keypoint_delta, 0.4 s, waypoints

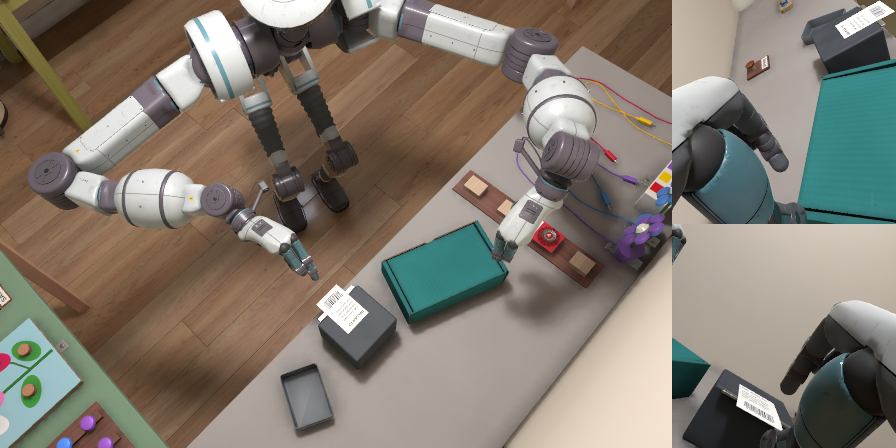R -142 1255 494, 53 68 -50, 50 -73 -47, 23, tips 22 27 153, 22 88 155, 9 54 93. L 303 1216 529, -4 100 -4, 57 6 82, 20, tips 22 -30 153, 23 -86 155, 8 -54 92. Base. Camera 2274, -5 90 44, 100 6 0

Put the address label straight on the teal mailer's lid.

R521534481516479484502490496t500507500i501492500m500500500 L500500500503501503498500496t500499500i500500500m500500500 B500500500
